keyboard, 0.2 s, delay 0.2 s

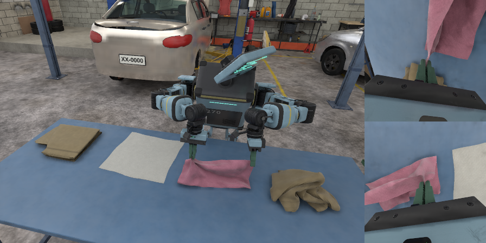R 59 644 779, -3 99 -17, -98 0 20, 3. L 322 646 739, 3 95 -32, 20 30 93, 2. Base. Camera 1588, 1 51 86, 100 -2 0

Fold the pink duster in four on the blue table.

R> d1 f15 w9 i1 x3 L> d1 f13 w11 k4 j1 z3
